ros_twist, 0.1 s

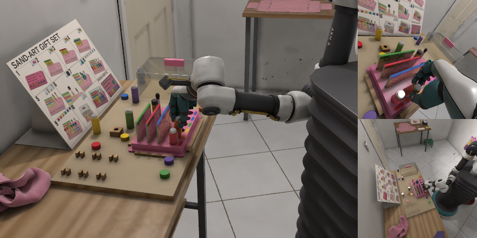R 393 -346 938, 15 -9 -98, 8 -99 11, 17, tips 15 30 124, 24 62 125, 6 62 125, -10 42 56, -22 41 51. Base. Camera 646 716 1541, -20 -85 -48, -96 26 -5

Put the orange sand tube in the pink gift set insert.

twist: {linear: {x: 0.006, y: -0.005, z: -0.008}, angular: {x: 0.03, y: 0.08, z: 0.00}}
gripper: {position: 0.002}
thumb: {thumb_x: 0.000, thumb_y: 0.000, thumb_z: 0.000}
index: {index_x: 0.000, index_y: 0.000, index_z: 0.000}
middle: {middle_x: 0.000, middle_y: 0.000, middle_z: 0.000}
ring: {ring_x: 0.000, ring_y: 0.000, ring_z: 0.000}
little: {little_x: 0.000, little_y: 0.000, little_z: 0.000}
cmd_vel: {linear: {x: 0.000, y: 0.000}, angular: {z: 0.00}}
